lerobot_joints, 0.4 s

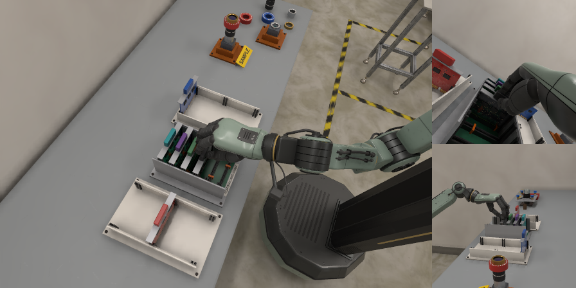R joints -43 4 114 -40 -62 38, 581 304 116, 51 6 -86, 86 7 51, 8, tips 19 45 147, 27 71 151, 5 71 152, -16 62 145. Torso joints 662. Camera 470 584 698, 15 -47 -87, -89 -46 9
{"j1.pos": -43.0, "j2.pos": 4.4, "j3.pos": 113.9, "j4.pos": -39.5, "j5.pos": -62.5, "j6.pos": 38.0, "grip.pos": 7, "thumb_x.pos": 19.4, "thumb_y.pos": 44.6, "thumb_z.pos": 147.0, "index_x.pos": 26.8, "index_y.pos": 71.5, "index_z.pos": 150.8, "middle_x.pos": 5.4, "middle_y.pos": 71.3, "middle_z.pos": 151.5, "ring_x.pos": -16.2, "ring_y.pos": 61.8, "ring_z.pos": 145.5, "t1.pos": 661.7}

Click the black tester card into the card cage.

{"j1.pos": -42.9, "j2.pos": 4.8, "j3.pos": 114.8, "j4.pos": -39.1, "j5.pos": -63.8, "j6.pos": 37.0, "grip.pos": 0, "thumb_x.pos": 21.6, "thumb_y.pos": 59.6, "thumb_z.pos": 141.4, "index_x.pos": 26.7, "index_y.pos": 55.2, "index_z.pos": 145.9, "middle_x.pos": 5.9, "middle_y.pos": 59.5, "middle_z.pos": 146.8, "ring_x.pos": -16.2, "ring_y.pos": 61.8, "ring_z.pos": 145.5, "t1.pos": 660.9}
